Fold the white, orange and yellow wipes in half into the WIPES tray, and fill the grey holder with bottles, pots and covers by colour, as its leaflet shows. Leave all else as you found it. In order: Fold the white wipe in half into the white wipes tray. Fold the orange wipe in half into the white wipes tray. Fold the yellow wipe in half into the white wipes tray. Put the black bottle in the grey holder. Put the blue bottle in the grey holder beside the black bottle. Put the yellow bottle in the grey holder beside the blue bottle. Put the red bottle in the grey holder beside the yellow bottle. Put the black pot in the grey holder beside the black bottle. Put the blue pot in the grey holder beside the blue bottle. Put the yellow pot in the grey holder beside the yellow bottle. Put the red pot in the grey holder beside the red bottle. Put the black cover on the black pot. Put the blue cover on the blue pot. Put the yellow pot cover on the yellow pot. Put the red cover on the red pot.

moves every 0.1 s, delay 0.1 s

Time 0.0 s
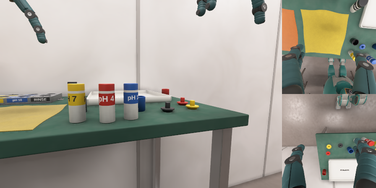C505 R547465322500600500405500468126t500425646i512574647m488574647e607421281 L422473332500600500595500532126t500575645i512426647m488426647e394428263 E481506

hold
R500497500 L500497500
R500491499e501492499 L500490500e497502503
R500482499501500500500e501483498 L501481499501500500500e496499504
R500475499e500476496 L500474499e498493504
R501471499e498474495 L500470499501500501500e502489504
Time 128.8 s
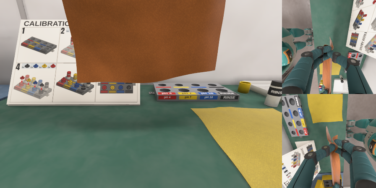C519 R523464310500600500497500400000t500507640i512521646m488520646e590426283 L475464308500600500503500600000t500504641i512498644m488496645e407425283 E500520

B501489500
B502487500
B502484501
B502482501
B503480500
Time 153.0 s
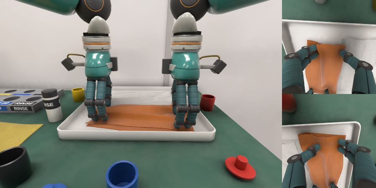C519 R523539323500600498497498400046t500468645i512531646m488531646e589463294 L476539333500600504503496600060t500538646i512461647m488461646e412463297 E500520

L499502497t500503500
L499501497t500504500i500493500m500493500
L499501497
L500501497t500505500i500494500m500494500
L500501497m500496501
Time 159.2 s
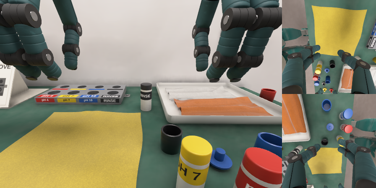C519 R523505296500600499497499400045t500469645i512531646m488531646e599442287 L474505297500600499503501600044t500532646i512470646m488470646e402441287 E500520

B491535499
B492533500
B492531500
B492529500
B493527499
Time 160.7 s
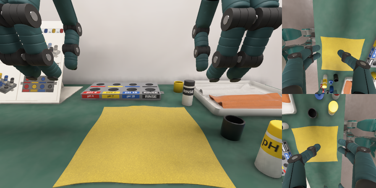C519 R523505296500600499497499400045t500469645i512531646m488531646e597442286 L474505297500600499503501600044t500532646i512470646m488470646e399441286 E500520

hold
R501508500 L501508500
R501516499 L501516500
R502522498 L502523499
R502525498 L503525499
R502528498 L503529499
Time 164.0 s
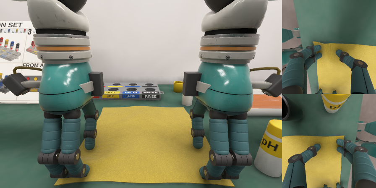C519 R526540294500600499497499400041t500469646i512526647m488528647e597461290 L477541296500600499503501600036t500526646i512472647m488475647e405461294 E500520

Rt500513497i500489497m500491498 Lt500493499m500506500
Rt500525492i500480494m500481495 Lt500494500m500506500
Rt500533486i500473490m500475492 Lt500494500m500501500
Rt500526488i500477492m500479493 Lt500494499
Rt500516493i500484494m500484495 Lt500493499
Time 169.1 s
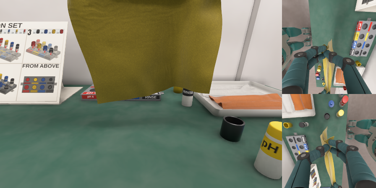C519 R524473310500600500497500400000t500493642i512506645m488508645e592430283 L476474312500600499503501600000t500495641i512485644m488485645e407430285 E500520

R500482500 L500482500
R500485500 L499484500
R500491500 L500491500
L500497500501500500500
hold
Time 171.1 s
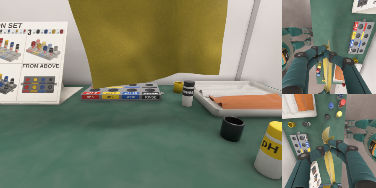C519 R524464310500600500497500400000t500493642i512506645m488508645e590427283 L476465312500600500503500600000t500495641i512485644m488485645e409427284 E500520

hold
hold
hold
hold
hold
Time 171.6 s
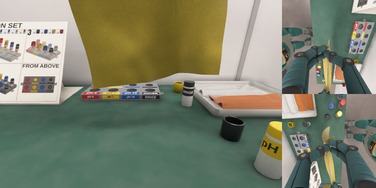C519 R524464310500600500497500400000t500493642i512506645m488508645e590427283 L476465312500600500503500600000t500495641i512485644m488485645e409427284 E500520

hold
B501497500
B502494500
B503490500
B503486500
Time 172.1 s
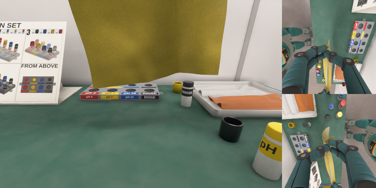C519 R524464310500600500497500400000t500493642i512506645m488508645e590427283 L476465312500600500503500600000t500495641i512485644m488485645e408427284 E500520

B504482500
B506479500
B507476500
B507473500
B508470500
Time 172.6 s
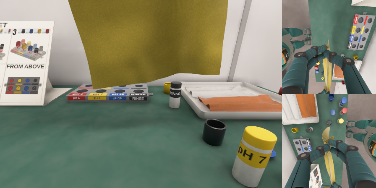C519 R524464310500600500497500400000t500493642i512506645m488508645e589427282 L476465312500600500503500600000t500495641i512485644m488485645e407427284 E500520

B509467500
B509465501
B509464501
B510463500
B510462500
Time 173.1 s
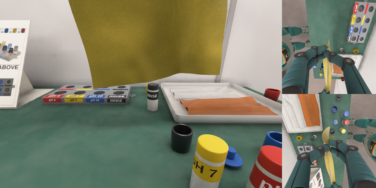C519 R524464310500600500497500400000t500493642i512506645m488508645e588427282 L476465312500600500503500600000t500495641i512485644m488485645e407427284 E500520

B510461500
B510461500
B510461500
B510462500
B510463500
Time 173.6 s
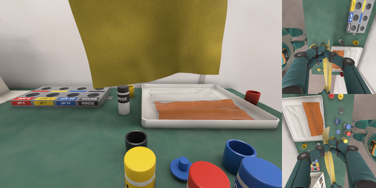C519 R524464310500600500497500400000t500493642i512506645m488508645e588427282 L476465312500600500503500600000t500495641i512485644m488485645e406427284 E500520

B510464500
B509466501
B509468501
B508470500
B507473500
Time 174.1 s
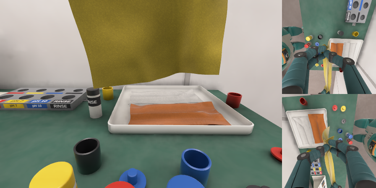C519 R524464310500600500497500400000t500493642i512506645m488508645e588427282 L476465312500600500503500600000t500495641i512485644m488485645e407427284 E500520

B506476500
B505480500
B505483500
B504487500
B503490500
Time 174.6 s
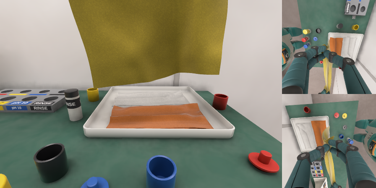C519 R524464310500600500497500400000t500493642i512506645m488508645e589427282 L476465312500600500503500600000t500495641i512485644m488485645e408427284 E500520

B501494500
hold
hold
R499500500
hold
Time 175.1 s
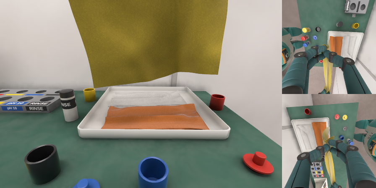C519 R524464310500600500497500400000t500493642i512506645m488508645e590427283 L476465312500600500503500600000t500495641i512485644m488485645e409427284 E500520

hold
hold
hold
hold
hold
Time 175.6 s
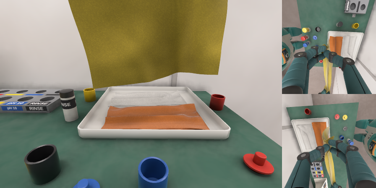C519 R524464310500600500497500400000t500493642i512506645m488508645e590427283 L476465312500600500503500600000t500495641i512485644m488485645e409427284 E500520

hold
hold
hold
hold
R503505497 L503504497
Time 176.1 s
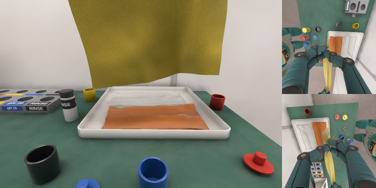C519 R524464310500600500497500400000t500493642i512506645m488508645e590427283 L476465312500600500503500600000t500495641i512485644m488485645e409427284 E500520

R506511495 L506508494
R508516493 L508511493
R508518492 L509513493
R509521492 L509516492
R508522492 L508517492
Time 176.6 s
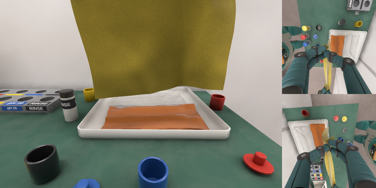C519 R527472306500600500497500400000t500493642i512506645m488508645e595430282 L479470309500600500503500600000t500495641i512485644m488485645e409428285 E500520

R508524493 L508518493
R507524494500499500500 L507519493
R505525495 L505519495
R504525496 L503519496
R503524497 L502519497
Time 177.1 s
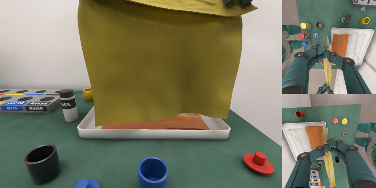C519 R531485303500600500498500400000t500493642i512506645m488508645e601435281 L483480305500600500503500600000t500495641i512485644m488485645e410431287 E500520

R502522498 L501518498
R501519498 L501516499
R501515499 L501512499
R501508499 L500507499
hold
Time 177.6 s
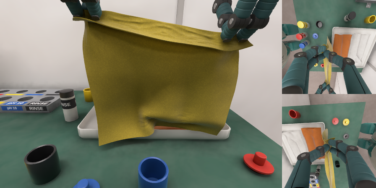C519 R531495302500600500498500400000t500493642i512506645m488508645e603440281 L484489304500600500503500600000t500495641i512485644m488485645e410435289 E500520

R500500500
hold
hold
hold
hold
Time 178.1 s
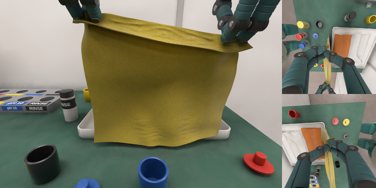C519 R531495302500600500498500400000t500493642i512506645m488508645e603440281 L484489304500600500503500600000t500495641i512485644m488485645e410435289 E500520

hold
hold
hold
hold
hold
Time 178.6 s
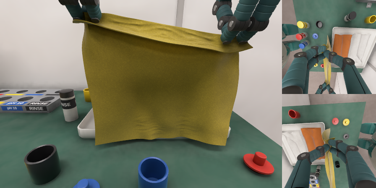C519 R531495302500600500498500400000t500493642i512506645m488508645e603440281 L483489304500600500503500600000t500495641i512485644m488485645e410435289 E500520

hold
hold
R500502504 L500501504
R500503509e496499502 L500503509
R500505512 L499505512
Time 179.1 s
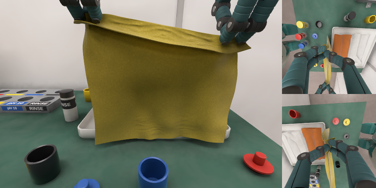C519 R531495303500600500498500400000t500493642i512506645m488508645e603441281 L484489306500600500502500600000t500495641i512485644m488485645e410435289 E500520

R500505513 L499505513
R500506514 L499505515
R500506515 L499507515
R499507516 L499508516e503502502
R499508517 L500508517
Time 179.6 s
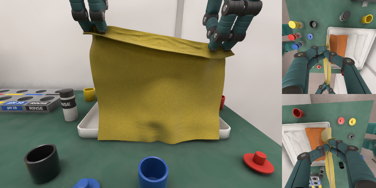C519 R531498311500600499498499400000t500493642i512506645m488508645e601442283 L483492313500600500503500600000t500495641i512485644m488485645e411438291 E500520

R500509518 L500508518
R500510518 L500510518
R500511518 L499510518
R500512518 L499512518
R500513517 L500513518
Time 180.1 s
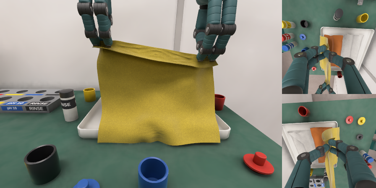C519 R531504320500600499498499400000t500493642i512506645m488508645e598446286 L483498323500600500502500600000t500495641i512485644m488485645e414441293 E500520

R500513518 L500513517
R500513518 L499513517
R500513517 L499514518
R500513517501500499500 L500514518
R500514517 L500514517
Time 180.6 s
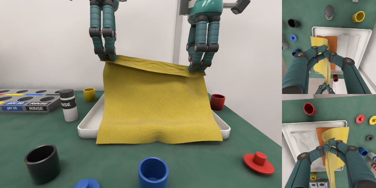C519 R531510330500600500498500400000t500493642i512506645m488508645e594450289 L483505332500600500502500600000t500495641i512485644m488485645e417446295 E500520

R500514517 L500513517
R500513517 L499512517
R500511516 L500512516
R500511515 L500512515
R501511514 L500511514
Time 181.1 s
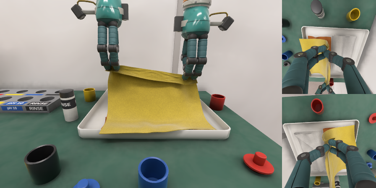C519 R531517339500600500498500400000t500493642i512506645m488508645e590454292 L483512341500600500502500600000t500495641i512485644m488485645e421451298 E500520

R500511513 L500510514
R500510512 L500509513
R500509511 L500509512
R501507510 L500508510
R501506509 L500507508
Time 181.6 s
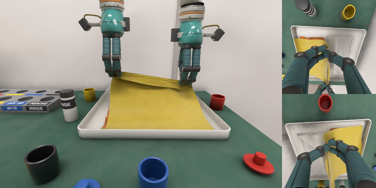C519 R531523345500600500498500400000t500493642i512506645m488508645e586458295 L483518348500600500502500600000t500495641i512485644m488485645e426454299 E500520

R500504505
L500501502
hold
L500500500
R500500501
R499500504 L498500503
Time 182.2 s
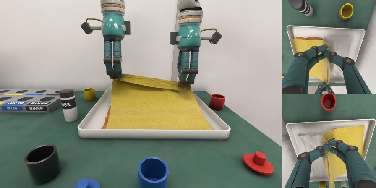C519 R531524347500600500498500400000t500493642i512506645m488508645e584459295 L483519350500600500502500600000t500495641i512485644m488485645e427456300 E500520

R498500507 L497500507
R497500508 L497500509
R497500508 L497500509
R497500508 L497499508
R498500506 L498500505
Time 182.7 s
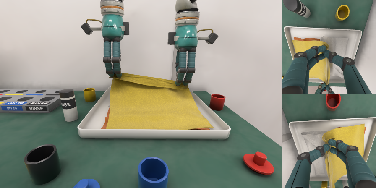C519 R530524351500600500498500400000t500493642i512506645m488508645e581460296 L482519353500600500502500600000t500495641i512485644m488485645e429456300 E500520

R499500503
R500500500 L499501500
R500502497 L499502497
R500503495 L500504494
R500503493 L500505492
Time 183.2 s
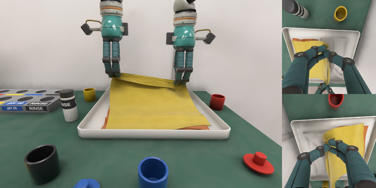C519 R529524352500600500498500400000t500493642i512506645m488508645e580460297 L481519354500600500502500600000t500495641i512485644m488485645e429457300 E500520

R501503491 L500505491
R501503490 L500505491
R500503491 L500505491
hold
hold
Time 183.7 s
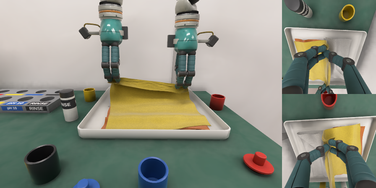C519 R529526347500600500498500400000t500493642i512506645m488508645e583460296 L482522349500600500502500600000t500495641i512485644m488485645e425457300 E500520

R500500500
hold
R500500499 L500500499
R501501498 L500503497
R501502496 L500506495
R501504494 L500508492
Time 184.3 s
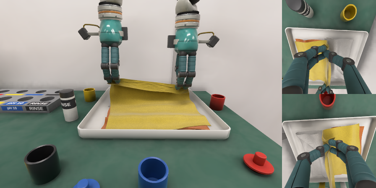C519 R530526346500600500498500400000t500493642i512506645m488508645e584460296 L482523349500600500502500600000t500495641i512485644m488485645e425457299 E500520

R501504493 L501508491
R501505493 L501509490
R501505492e505498498 L501510489
R501505491 L501510487
R501504491 L501509487
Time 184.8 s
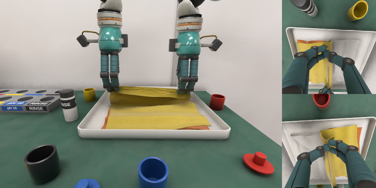C519 R530529343500600500498500400000t500493642i512506645m488508645e586461295 L482527344500600500502500600000t500495641i512485644m488485645e422459299 E500520

R502506491 L502508486
R503506491 L502508485499500500500
R503506491 L501507484
R502506491 L501506483e494498498
R502506491 L501506483e495497498
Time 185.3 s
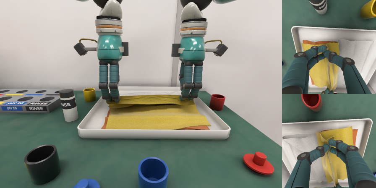C519 R531531338500600500498500400000t500493642i512506645m488508645e590461293 L483532336500600500502500600000t500495641i512485644m488485645e419460298 E500520

R502505491 L502505484
R502505491 L502506485
R502505491m500479489 L501506486
R502504492 L501505487
R502503493501500500500 L501505488501500500500
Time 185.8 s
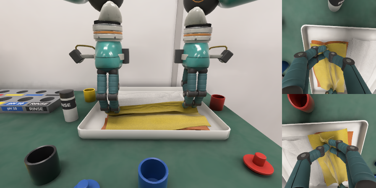C519 R532534333500600500498500400000t500493642i512506645m488508645e592462292 L484535327500600500502500600000t500495641i512485644m488485645e416460297 E500520

R501502494 L500505489
R501502495501500500500 L500504491501500500500
L500502495
R501501499
hold
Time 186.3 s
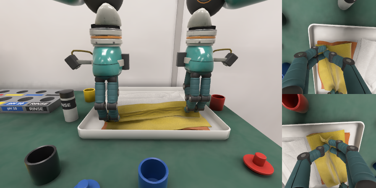C519 R532536330500600502498502400000t500493642i512506645m488508645e594462291 L484537323500600502502498600000t500495641i512485644m488485645e415461297 E500520

hold
R501501497504500500500e507503499 L500501498503500500500e496503502
R502501493507500500500 L500502496507500500500
R503502490508500500500 L501502495508501500500
R502498493508501500500 L501497497508501500500
R501504494505501500500 L500503497505500500500
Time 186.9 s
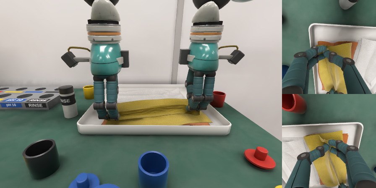C519 R532534328500600510498510401000t500493642i512506645m488508645e598460290 L485535322501600509502491600000t500495641i512485644m488485645e413459297 E500520

R501504498502500500500 L500504499
R500505500 L500504500
R500505501 L500504500
R500505500 L500504500
R500504500 L500504500
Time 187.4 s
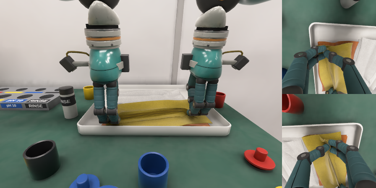C519 R533536326500599514498514401000t500493642i512506645m488508645e599461289 L485537321501599514502486599000t500495641i512485644m488485645e413460297 E500520

hold
hold
hold
R501502502499500500500t500518490i500482491m500483492 L500501500499500500500t500484489i500512495m500517493
R501502503498500500500t500516492i500483492m500485493 Lt500486492i500510497m500515495
R500501503t500512495i500488495m500489495 L500501500498500500500t500493496i500509498m500512497
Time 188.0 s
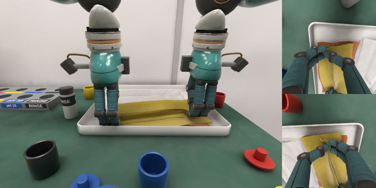C519 R533537327500599514498514401000t500493642i512506645m488508645e599462290 L485538321501599513502487599000t500495641i512485644m488485645e413460298 E500520

R500501502498500500500t500500501i500500499m500499499 Lt500509502i500504501m500506500
R501502502498500500500t500492503i500507501m500506501 L499501500498500500500t500519504i500501502m500501501
R501502502498500500500t500490503i500509500m500507501 Lt500519504
R500501502498500500500t500487503i500511501m500509501 L500500502498500500500t500519503i500496501m500495501
R499500501498500500500t500493501i500510501m500505501 L500500502t500513501
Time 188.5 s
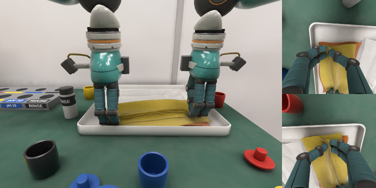C519 R533537328500599510498510401008t500487644i512511646m488513646e598462290 L485538321501599510502490599006t500510645i512487646m488487646e413461298 E500520

R499500501498500500500t500496500i500510501m500504500 L500501502498500500500t500512500i500493501m500493501
R500500501498500500500t500497500i500511501m500504500 L500501502t500506500i500491501m500492501
R500500502498500500500t500497500i500510501m500504500 L500500503498500500500t500501500i500491501m500491501
Rt500496500i500510501m500505500 L500500503t500499500i500490501m500490501
R500501502499500500500i500508501m500504500 L500501502498500500500i500491501m500491501
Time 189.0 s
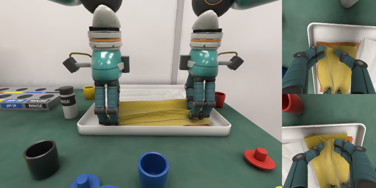C519 R533537328500600507498507400027t500478646i512523646m488521647e597462291 L485538322501600507502493600028t500525646i512480647m488480646e414461298 E500520

R500501501498500500500t500495500i500509500m500505500 L500501502t500502500i500491500m500491500
R500501501498500500500m500504499 L500501503499500500500m500493500
R500501502t500495500i500508500m500505499 L500501503499501500500t500504500i500493500m500492500
R500500502499500500500t500497500m500504499 L500501502i500495500
Rt500496500i500507501m500505500 L500501502t500504500i500494500m500494501
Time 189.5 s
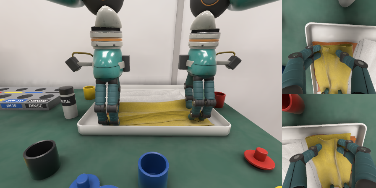C519 R533537329500600504498504400041t500472646i512531646m488529646e596463291 L485538323501600504502496600039t500527646i512470647m488470646e415461298 E500520

R500500501m500504500 L500500502i500496500
R500501502t500496500i500506500 L500500502t500504500i500495500m500495501
R500501503i500505500m500500501 L500501502i500497500m500496500
R501500503t500495500i500506500m500502500 L500501503t500504500i500496500m500495500
R501500503m500501500 L500501503
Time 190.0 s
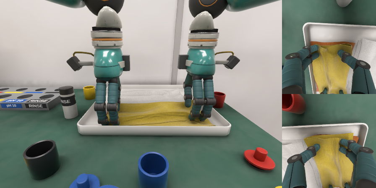C519 R533537330500600503498503400052t500467646i512537646m488535646e596463291 L485538324501600504503496600050t500532646i512464646m488465647e415461298 E500520

R500500503t500495500i500505500m500503500 Lt500504500i500496500m500494500
R500501503m500503500 L500500502
R500500503t500496500i500505500m500505500 L500500503t500504500i500496500m500494500
R500500503t500497500 L500500503
Ri500502501m500503500 L500501502
